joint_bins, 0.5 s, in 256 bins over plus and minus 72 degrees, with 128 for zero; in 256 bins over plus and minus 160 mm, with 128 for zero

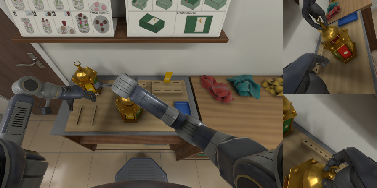R joints -13 36 -46 90 -5 -95 56, 466 74 273, 0 0 -100, 100 0 0, 14, tips 16 30 124, 24 59 125, 7 60 125, -10 41 58, -21 40 53. L joints 87 45 -79 97 77 -83 -58, 406 298 248, -1 0 -100, -50 87 0, 96, tips 15 12 123, 23 -106 124, 6 -106 125, -10 -40 66, -22 -39 60. Torso joints 821. Base. Head 0 57. Camera 103 2 818, 54 0 -84, 0 -100 0

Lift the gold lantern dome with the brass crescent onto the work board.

129 128 128 129 128 127 127 0 129 131 127 127 126 127 128 127 128 128 130 126 128 129 127 128 128 128 128 128 128 128 255 128 128 128 128 128 128 128 128 128 128 128 128 128 128 128 128 128 128 128 128 128
